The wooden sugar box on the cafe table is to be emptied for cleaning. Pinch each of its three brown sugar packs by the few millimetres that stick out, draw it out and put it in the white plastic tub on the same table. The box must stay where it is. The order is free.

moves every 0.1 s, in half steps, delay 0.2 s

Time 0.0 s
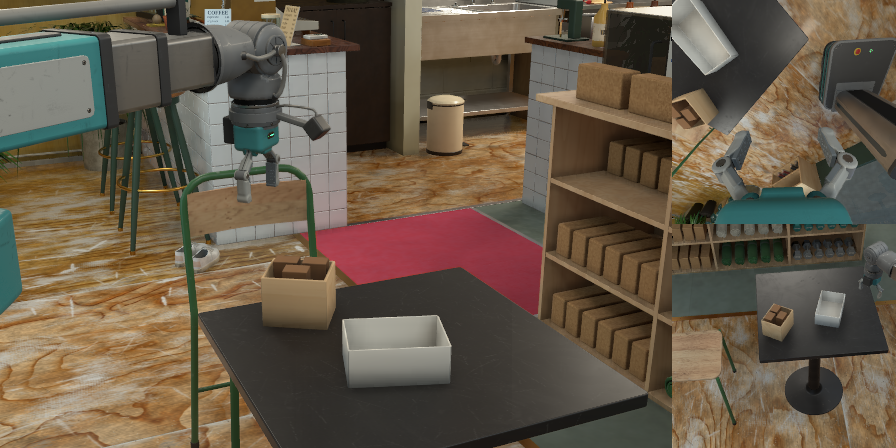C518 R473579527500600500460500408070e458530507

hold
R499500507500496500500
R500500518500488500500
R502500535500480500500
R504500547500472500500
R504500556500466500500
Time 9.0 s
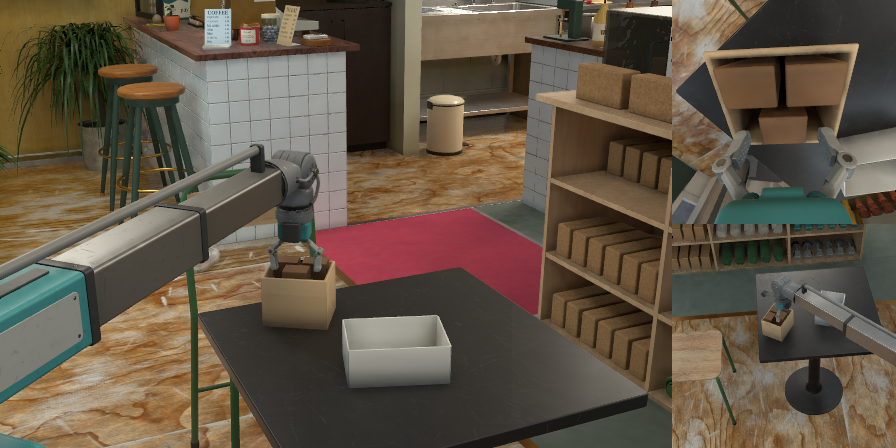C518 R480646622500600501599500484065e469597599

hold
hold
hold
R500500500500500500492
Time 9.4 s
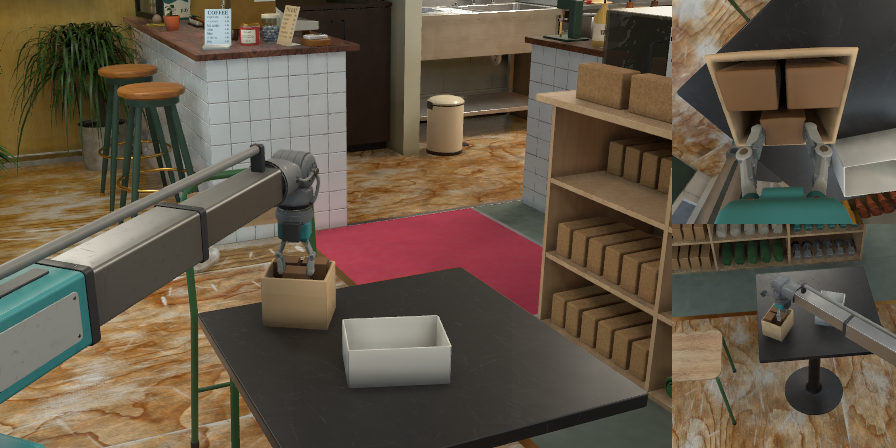C518 R480646622500600500599500484034e469597600

hold
hold
hold
hold
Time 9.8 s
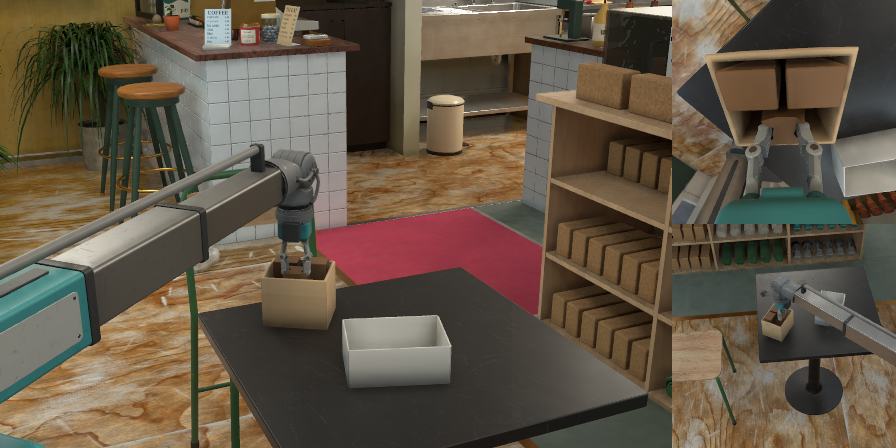C518 R480646622500600500599500484027e469597600

R500498500
R500488500e500488500
R500472500e500472500
R500456500e500460500
R500446500e500454500
R500440500e500454500
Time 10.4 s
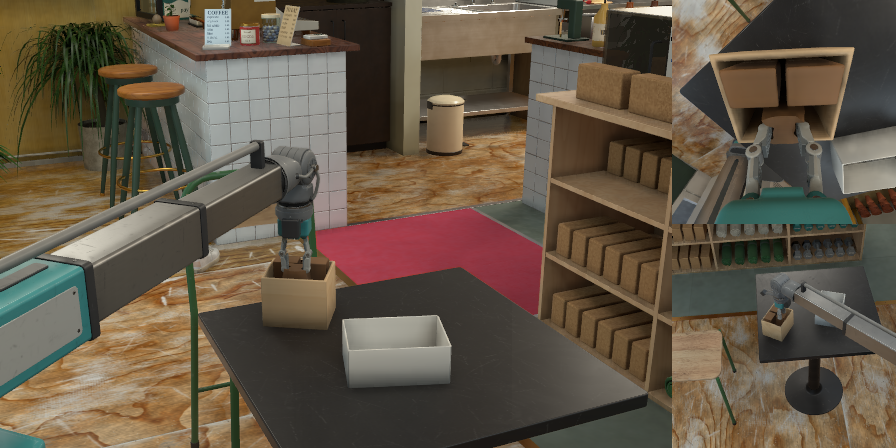C518 R480642622500600500599500484027e469592600

R500440500e500456500
R500440500e500456500
R500442500e500456500
R500442500e500456500
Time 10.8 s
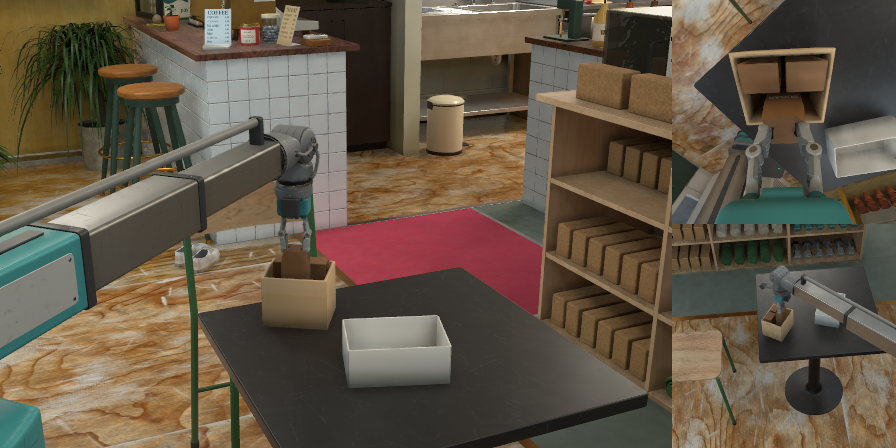C518 R480632622500600500599500484027e469582600

R499440498e500456500
R499442498e500456500
R500450500e500456500
R500464500e501466502
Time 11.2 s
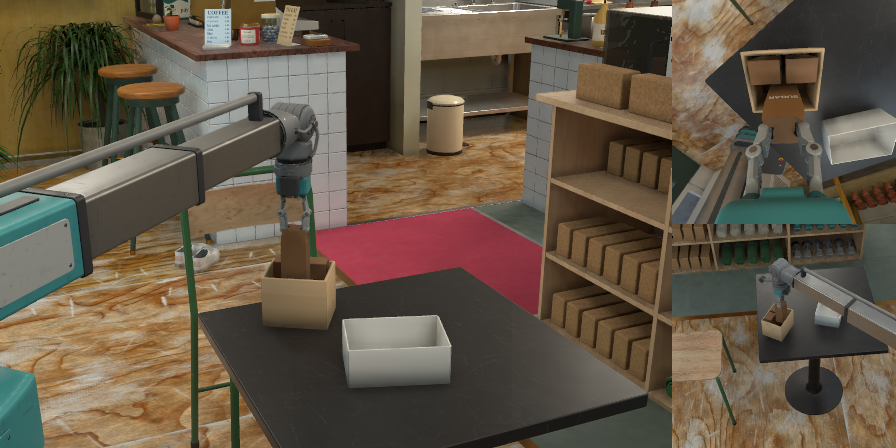C518 R480622622500600500599500484027e469572600

hold
hold
hold
hold
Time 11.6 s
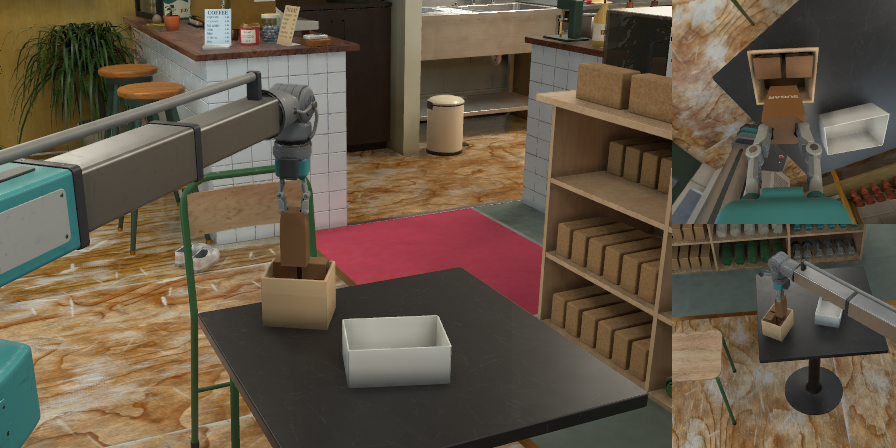C518 R480616622500600500599500484027e469567600

hold
hold
hold
hold
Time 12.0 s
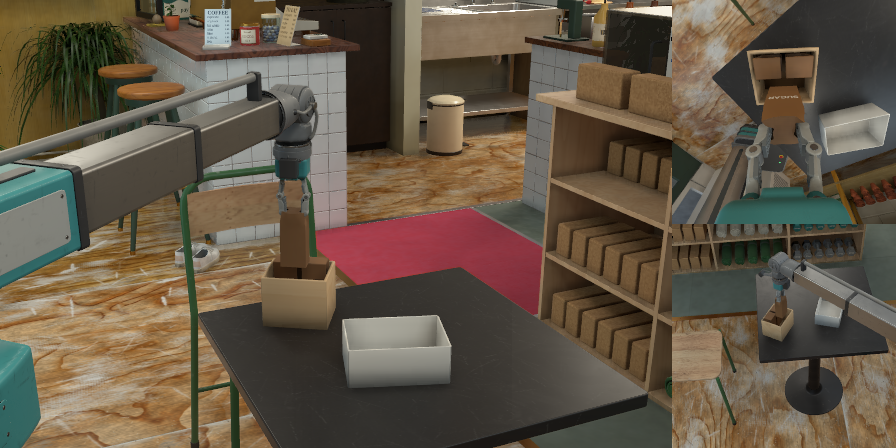C518 R480616622500600500599500484027e469567600

hold
hold
hold
hold
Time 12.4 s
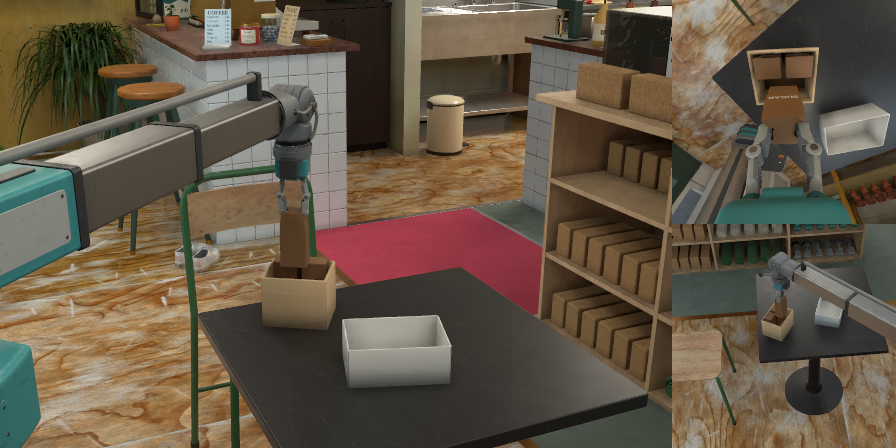C518 R480616622500600500599500484027e469567600

hold
R509500491500506500500
R519500479500514500500
R528500466500524500500
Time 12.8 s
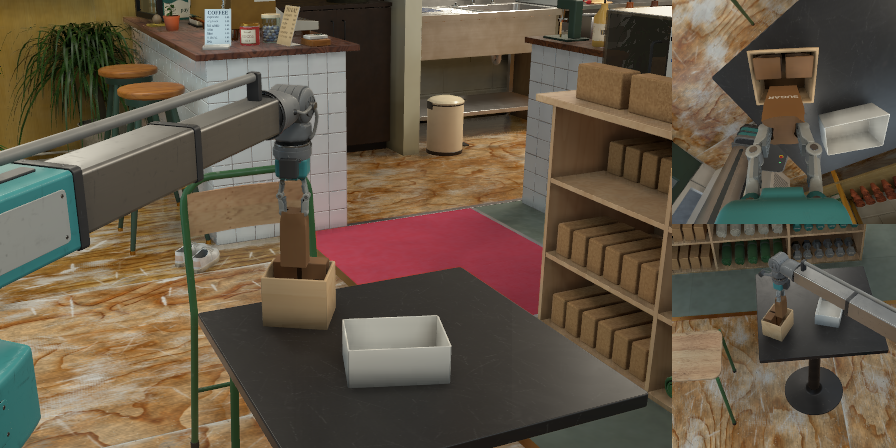C518 R480616622500600500599500483027e470567599

R535500458500530500500
R538500452500534500500
R540500451500536500500
R542500450500538500500
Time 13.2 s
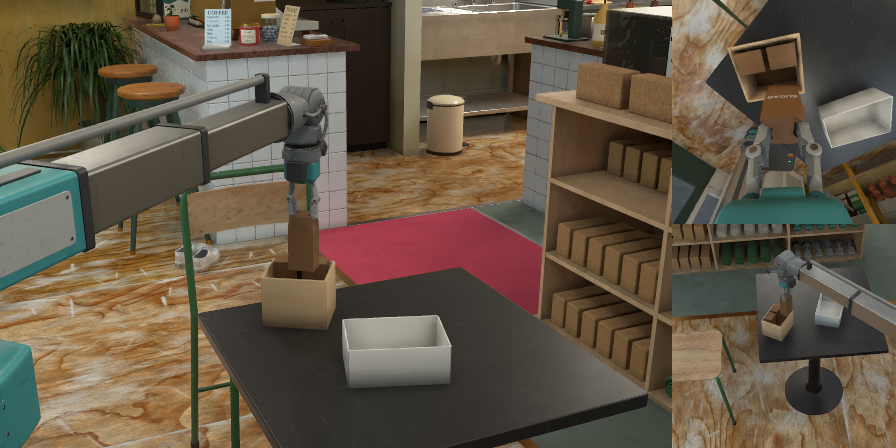C518 R486616615500600500594500465027e476567591

R543500447500538500500
R543500447500536500500
R541500448500536500500
R542500450500536500500
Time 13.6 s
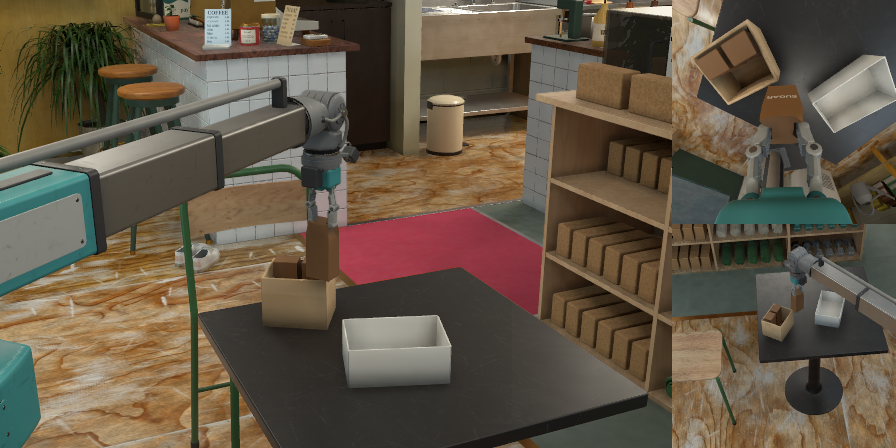C518 R495616604500600501581500441027e484567581

R542500450499536498500
R542500450497538499500
R541500448498538501500
R541500448500536500500
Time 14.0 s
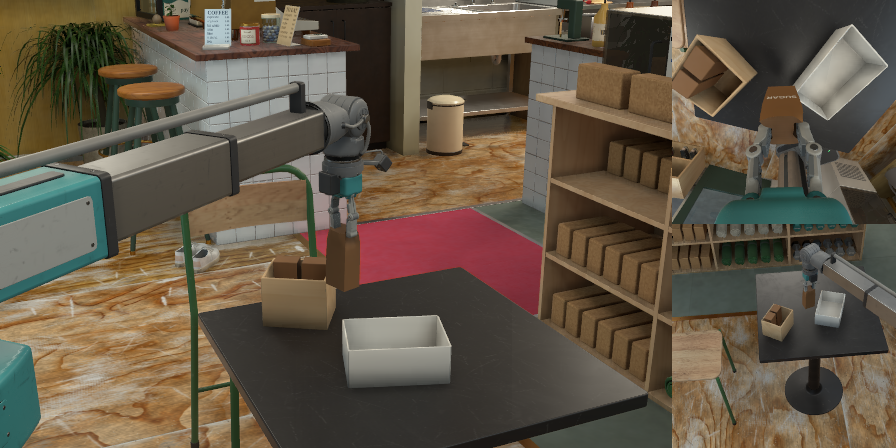C518 R504616593500600500562500421027e491567571

R541500448500536500500
R542500450500536500500
R542500450500536500500
R540500451500536500500
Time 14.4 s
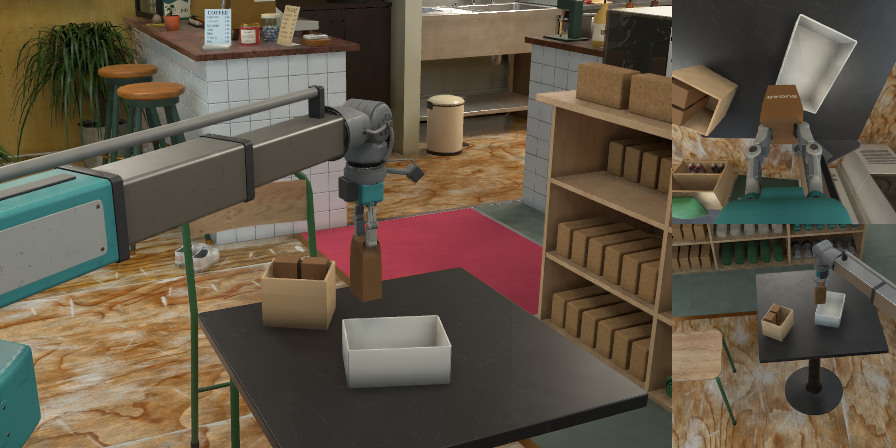C518 R513616582500600500538500407027e499567561

R536500455499532498500
R529500465499526498500
R522500473500520500500
R512500485500510500500
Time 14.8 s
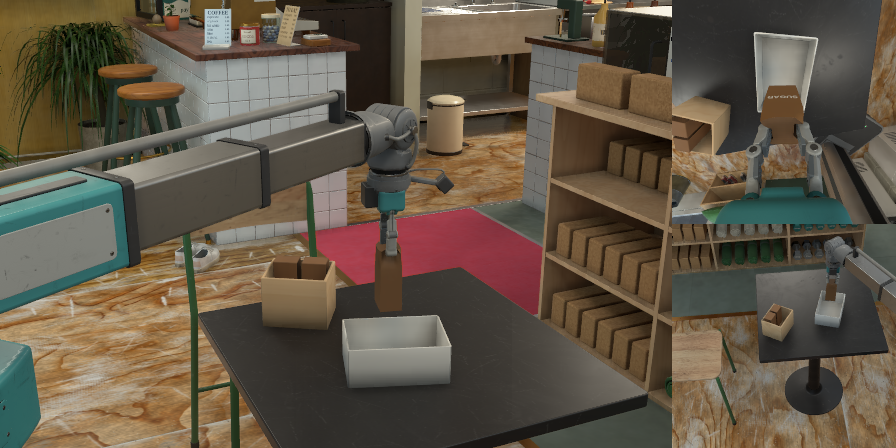C518 R522616572500600500514500401027e506567552

R505500493500504500500
hold
hold
hold
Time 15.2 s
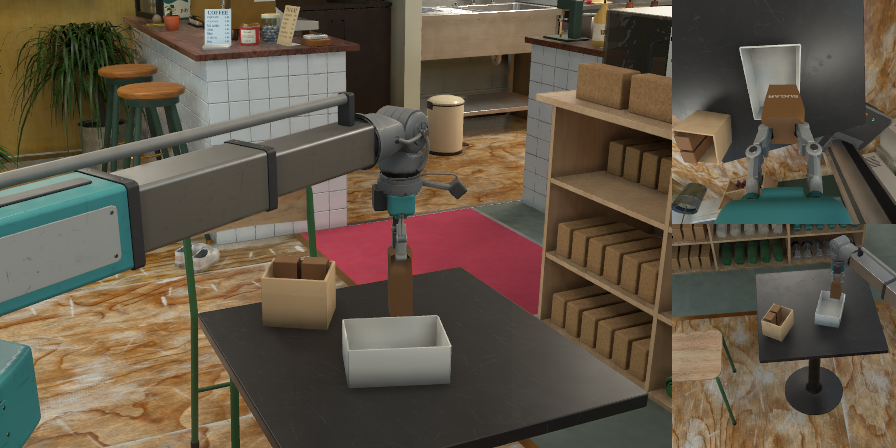C518 R524616569500600500506500400027e507567550

hold
R500504500
R500514500e500516500
R500530500e500530500
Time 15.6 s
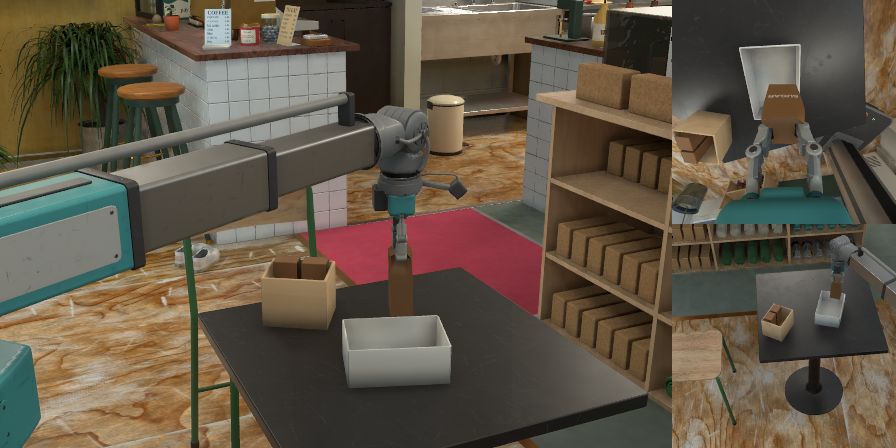C518 R524616569500600500506500400027e507567550

R500544500e500540500
R500556500e500546500
R500558500e500546500
R500556500e500544500
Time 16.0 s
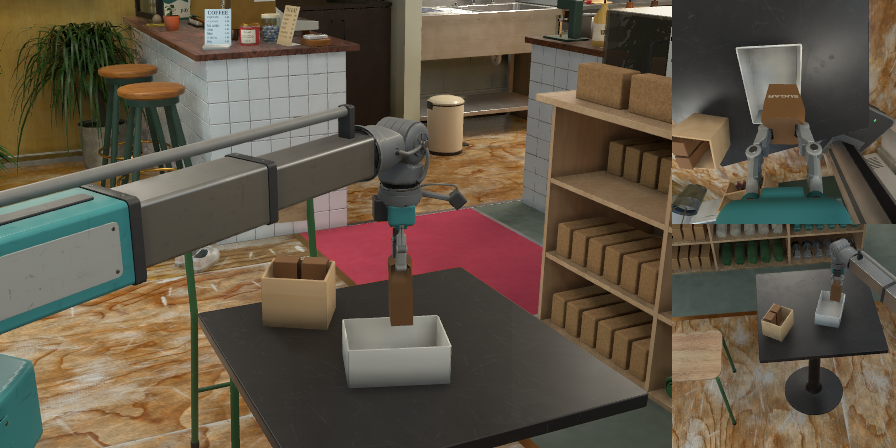C518 R524623569500600500506500400027e507575550

R500556500e500544500
R499556498e499544498
R499556498e499544498
R500556500e500544500
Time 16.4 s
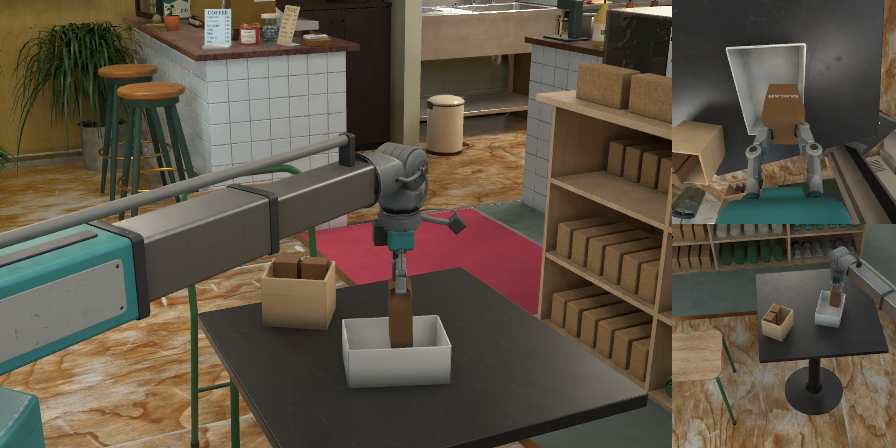C518 R524633569500600500506500400027e507585550

R500552500e500544500
R500544500e500544500
R500528500e500528500
hold
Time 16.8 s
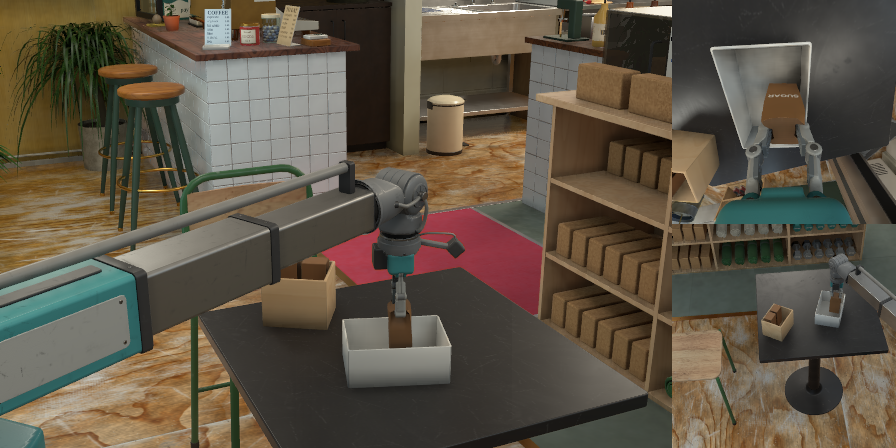C518 R524643569500600500506500400027e507595550

hold
hold
hold
R500500500500500500532
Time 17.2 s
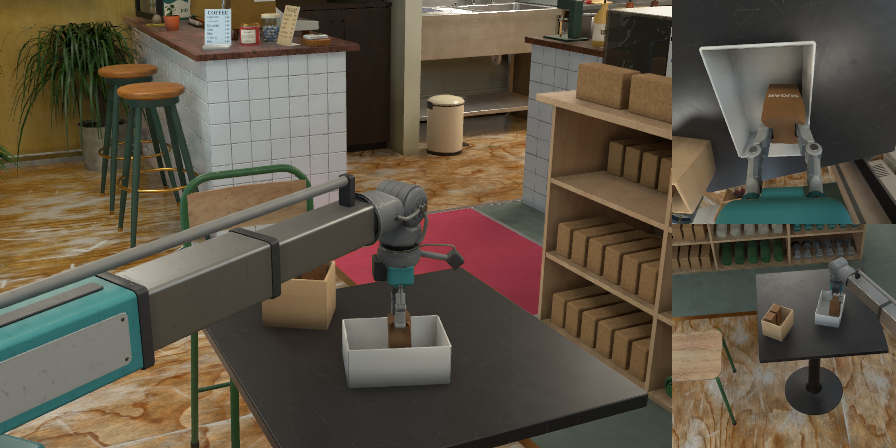C518 R524645569500600500506500400027e507597550

hold
hold
hold
hold
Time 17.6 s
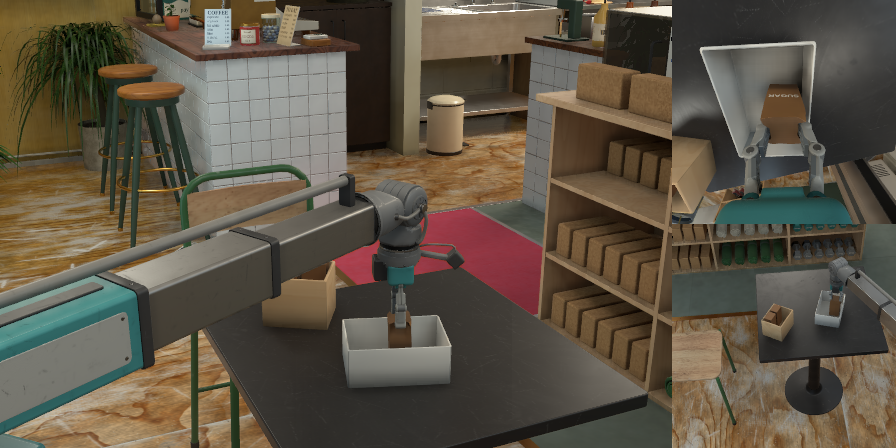C518 R524645569500600500506500400038e507597551

hold
hold
hold
hold
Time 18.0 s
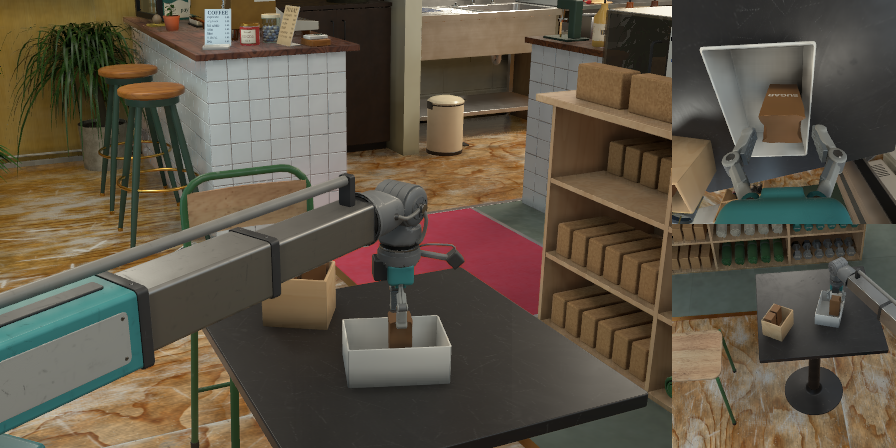C518 R524645569500600500506500400059e507597551

hold
R500496500
R500484500e499486498
R500470500e499470498
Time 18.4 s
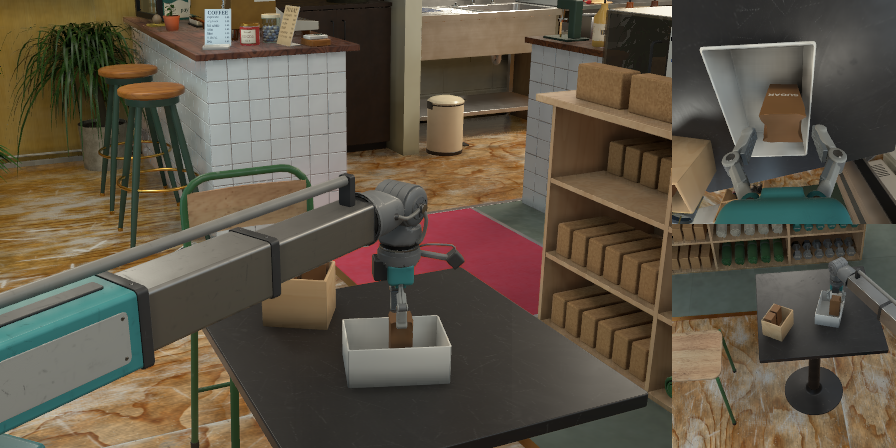C518 R524645569500600500506500400059e507596551

R499462498e499462498
R499466498e499466498
R500480500e500480500
hold
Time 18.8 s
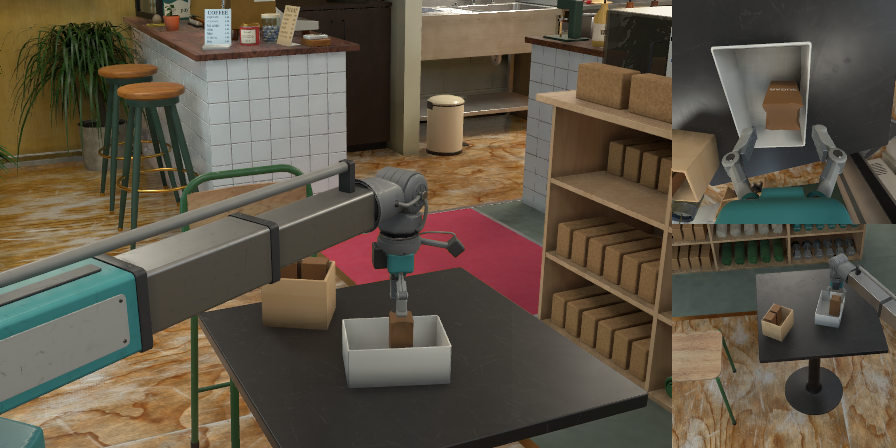C518 R524638569500600500506500400059e507590550

hold
hold
hold
R488500517500502500495
R473500536500504500500
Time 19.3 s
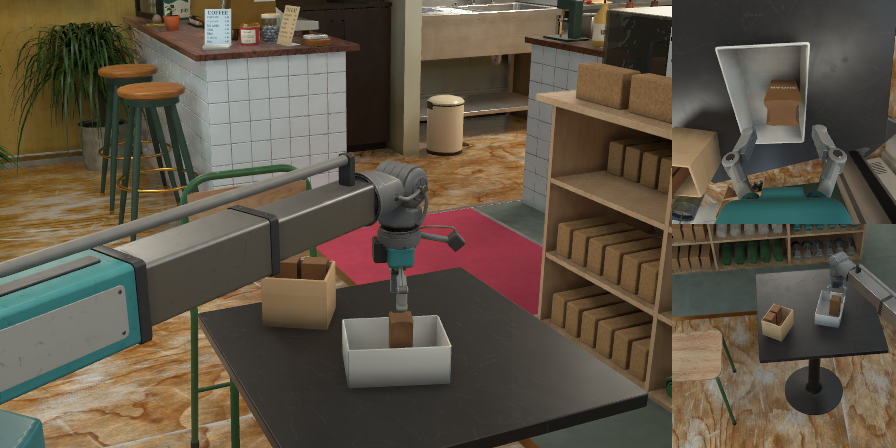C518 R524638569500600500506500400059e507589550

R456500560500506500500
R444500575500508500500
R437500588500510500500
R433500590500510500500
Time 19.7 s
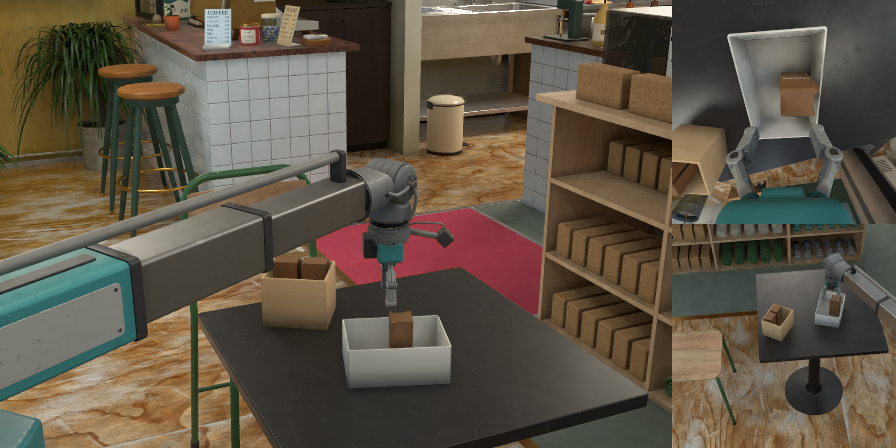C518 R517638578500600500503500400054e500589561

R434500592500508500500
R434500592502508499500
R434500592503510501500
R433500590501510502500
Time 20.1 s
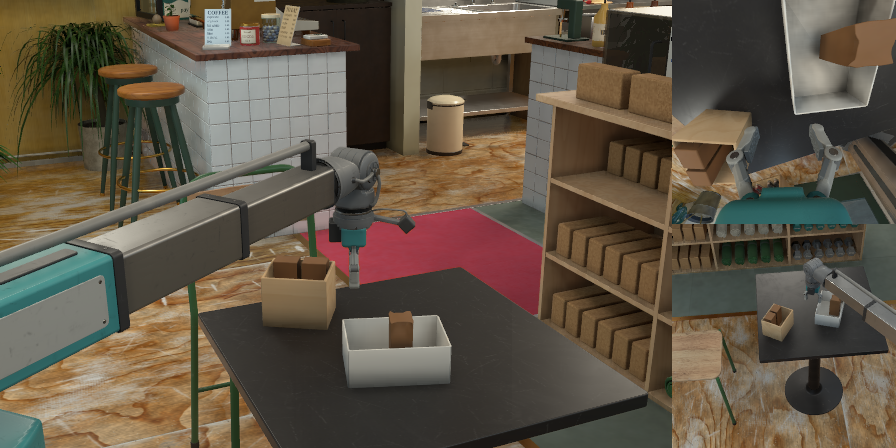C518 R503638597500600499496499400054e488589579

R434500592500510500500
R433500590500508500500
R436500586501508502500
R440500582501508502500
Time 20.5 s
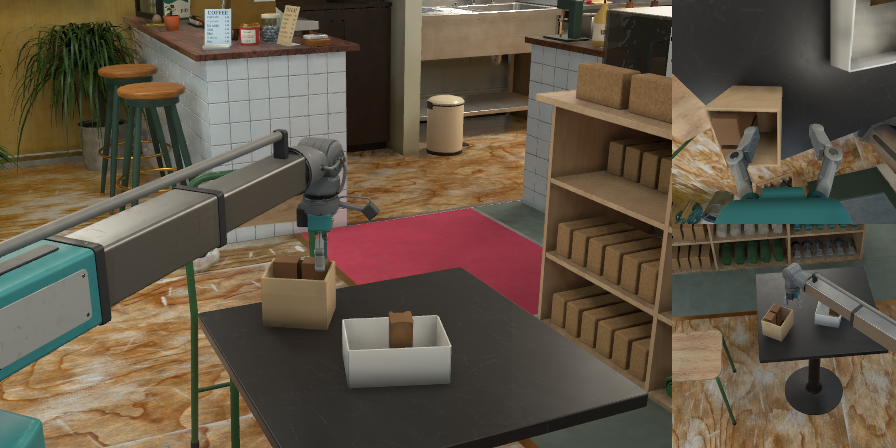C518 R489638617501600500489500401054e475589598

R453500566500506500500
R467500546500504500500
R481500525
R490500512502502499500
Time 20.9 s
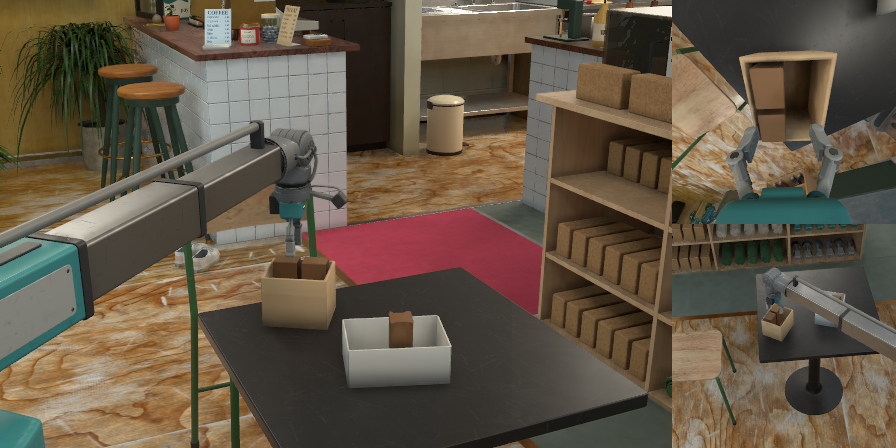C518 R477638633500600499484499401054e466589611

hold
hold
hold
hold
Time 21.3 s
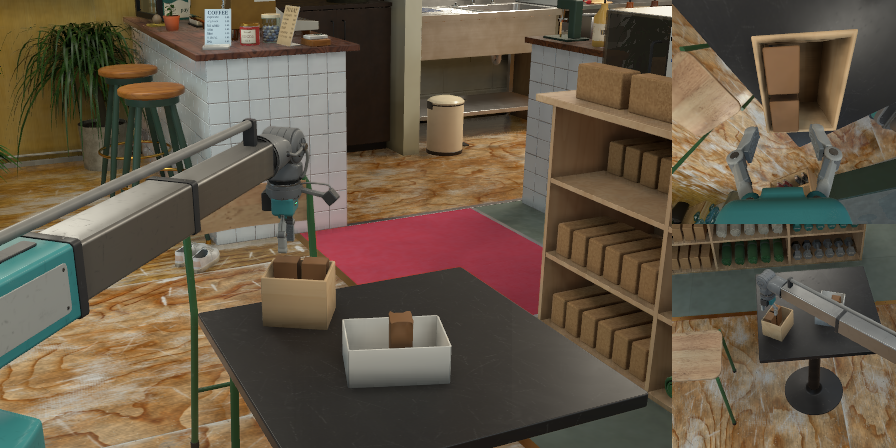C518 R475638635501600500483500402054e465589613

R500510500e503510501
R500526500e503526501
R500536500e503536501
R500534500e503534501
R500520500e503522501
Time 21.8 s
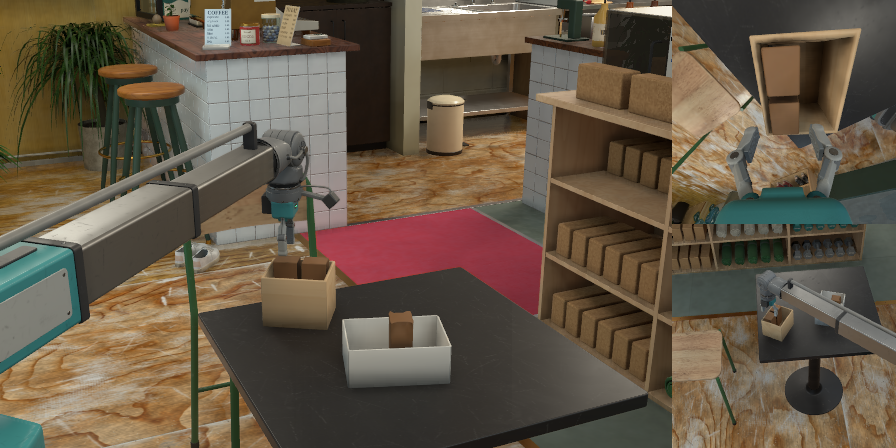C518 R475641635500600500483500402054e465593612

hold
hold
hold
R500500500
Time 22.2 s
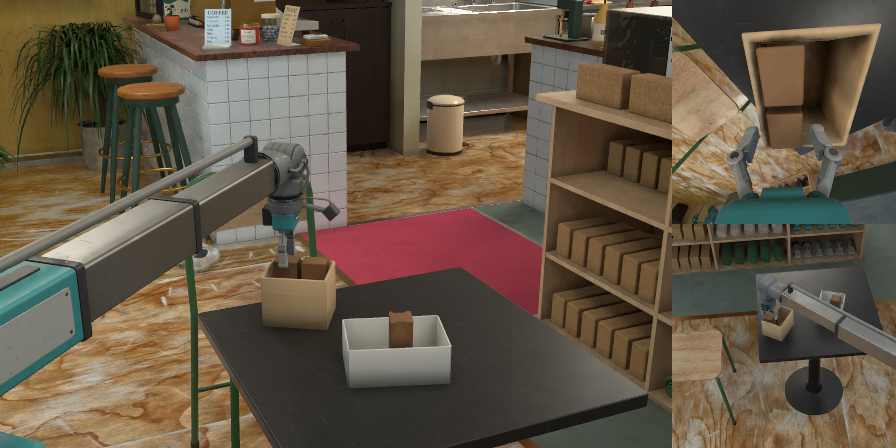C518 R475645635500600500483500402054e465596613

R500500500500500500466
R499500498
R498500496
hold
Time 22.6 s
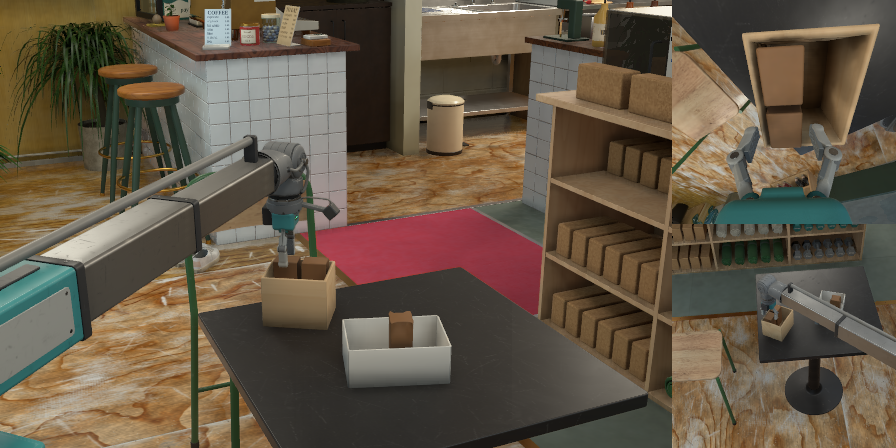C518 R475645635500600500483500402051e465596612

R497500499
hold
hold
R500500500500500500497
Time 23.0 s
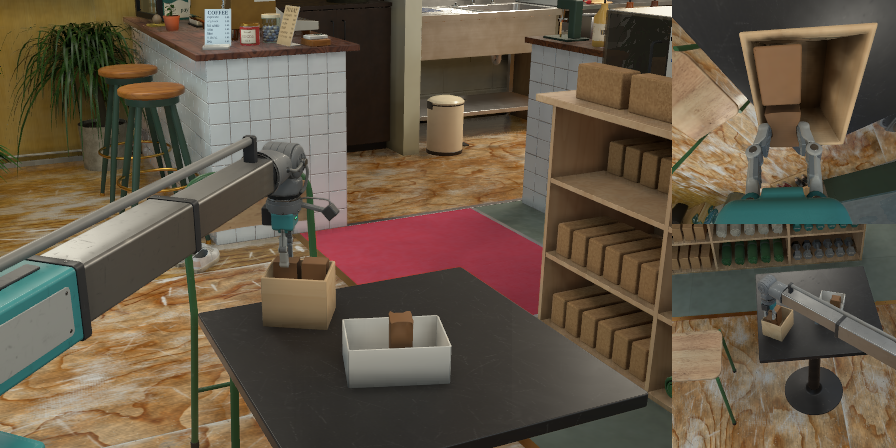C518 R475645635500600500483500402021e465596612

hold
hold
hold
hold
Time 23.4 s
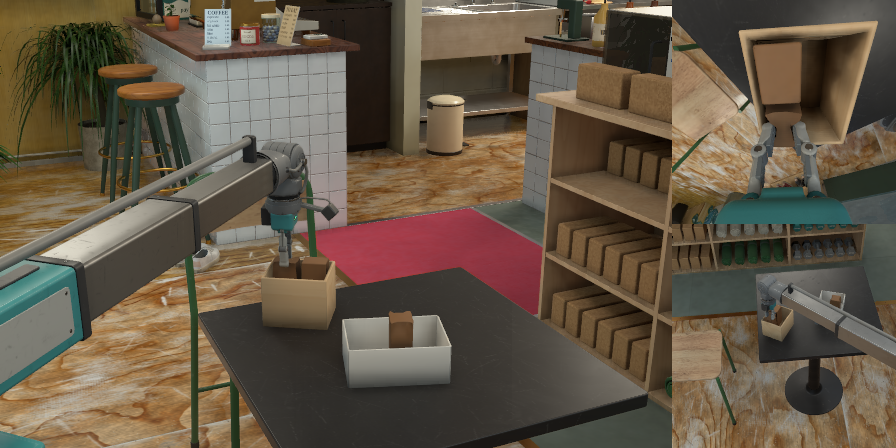C518 R475645635500600500483500402019e465596612

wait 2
R502492499e502492499
R502478499e502480499
R500464500e502464499
R499450498e500458500
